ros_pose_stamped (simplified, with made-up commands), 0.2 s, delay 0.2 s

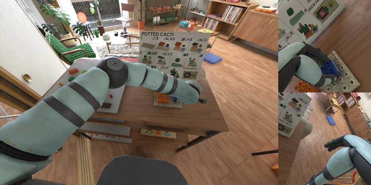R 448 -368 374, -8 3 -100, 90 -42 -8, 81, tips 13 -10 103, 18 89 104, 3 90 105. L 502 -164 27, 2 -3 -100, -100 -1 -1, 26, tips 13 -19 104, 20 -57 105, 5 -57 104. Base. Head 7 43. Camera 150 8 494, 62 9 -78, 12 -99 -2
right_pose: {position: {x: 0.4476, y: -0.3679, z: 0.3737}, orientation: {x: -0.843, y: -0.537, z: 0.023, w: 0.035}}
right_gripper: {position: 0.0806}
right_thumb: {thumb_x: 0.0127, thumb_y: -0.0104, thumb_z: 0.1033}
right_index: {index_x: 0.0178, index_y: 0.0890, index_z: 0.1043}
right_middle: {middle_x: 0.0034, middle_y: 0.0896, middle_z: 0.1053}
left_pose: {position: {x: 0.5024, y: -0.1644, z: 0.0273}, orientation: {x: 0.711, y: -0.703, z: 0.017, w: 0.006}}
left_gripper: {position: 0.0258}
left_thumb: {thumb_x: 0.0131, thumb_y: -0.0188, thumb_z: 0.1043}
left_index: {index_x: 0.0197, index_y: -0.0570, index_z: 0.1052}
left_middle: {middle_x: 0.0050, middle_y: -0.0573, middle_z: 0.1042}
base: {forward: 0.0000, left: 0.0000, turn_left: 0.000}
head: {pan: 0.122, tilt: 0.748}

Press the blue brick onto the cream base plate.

right_pose: {position: {x: 0.4478, y: -0.3683, z: 0.3735}, orientation: {x: -0.843, y: -0.537, z: 0.023, w: 0.035}}
right_thumb: {thumb_x: 0.0126, thumb_y: -0.0103, thumb_z: 0.1033}
left_pose: {position: {x: 0.5023, y: -0.1642, z: 0.0198}, orientation: {x: 0.711, y: -0.703, z: 0.016, w: 0.007}}
left_gripper: {position: 0.0111}
left_thumb: {thumb_x: 0.0146, thumb_y: -0.0425, thumb_z: 0.0972}
left_index: {index_x: 0.0185, index_y: -0.0436, index_z: 0.1012}
left_middle: {middle_x: 0.0050, middle_y: -0.0463, middle_z: 0.1012}
head: {pan: 0.123, tilt: 0.748}
